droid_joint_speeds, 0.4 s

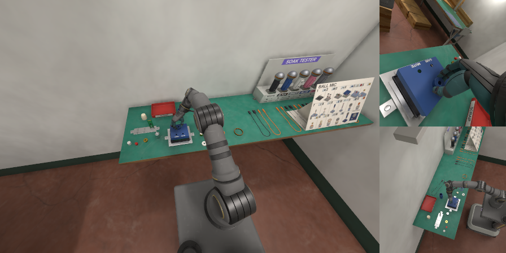R joints -10 51 -11 68 44 81 -120, 515 122 855, -6 -2 -100, -31 95 0, 21, tips 13 22 105, 20 56 106, 6 56 105. Torso joints 503. Base. Camera 15 145 1470, 62 -12 -78, -18 -98 0

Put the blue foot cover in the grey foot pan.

[0.00, 0.04, 0.01, -0.01, 0.00, -0.02, -0.01, 0.93, 0.000, 0.000, 0.000, 0.000, 0.000, 0.000, 0.000, 0.000, 0.000, 0.000, 0.000, 0.000, 0.000]
